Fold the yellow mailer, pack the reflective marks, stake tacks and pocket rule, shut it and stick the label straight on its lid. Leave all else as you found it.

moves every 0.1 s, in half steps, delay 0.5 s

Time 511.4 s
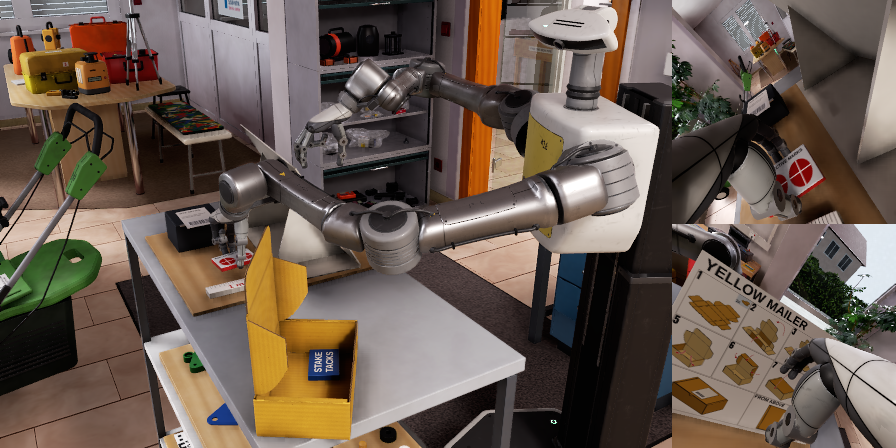C523 R489626633493600499402493484074t511506634i526597636m507596635r489543571e560593717 L439663579499600502553502415052t512490634i525421635m507421635r490455562e520622509

L538448415487500491500t501477497e518464400
L541452417483500488500t501477497e521458407
L545452420481500487500t501477497
L551452424480500485500t501477497
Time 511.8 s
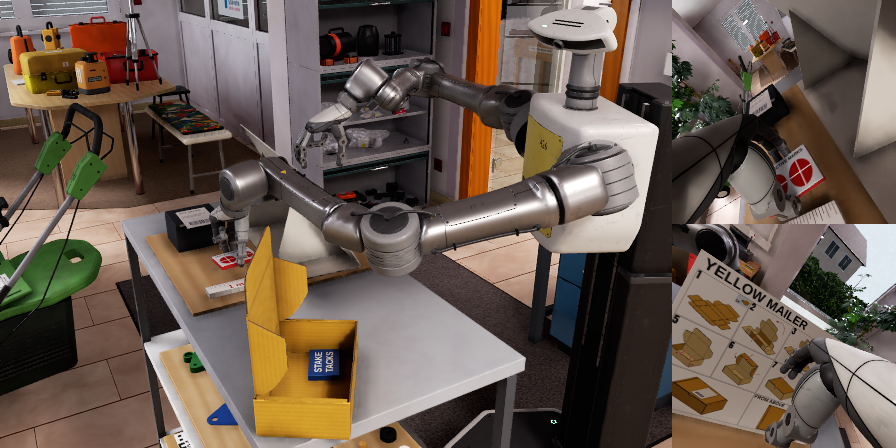C523 R489626633493600499402493484074t511506634i526597636m507596635r489543571e560593717 L440659574499600500553501415052t512490634i525421635m507421635r489454560e520621506

L554452425476500482500t501477497
L556452426476500482500t501477497
L558452430480500485500t501477497
L562454430481500487500t501477497
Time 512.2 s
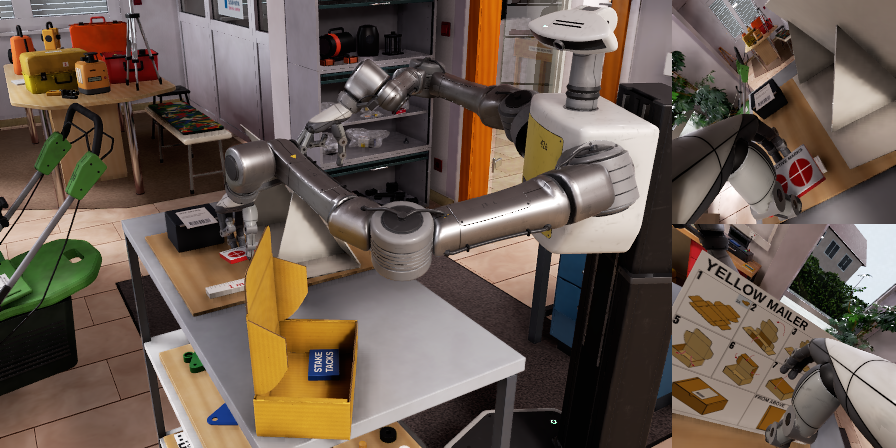C523 R489626633493600499402493484074t511506634i526597636m507596635r489543571e560593717 L449648556505599491553490416052t512490634i525421635m507421635r489454560e522614490

L565454431483498488500t501477497
L567454430489490490500t501477497
L569456429494480492500t501477497
L571460428498472496500t501477497e578466401
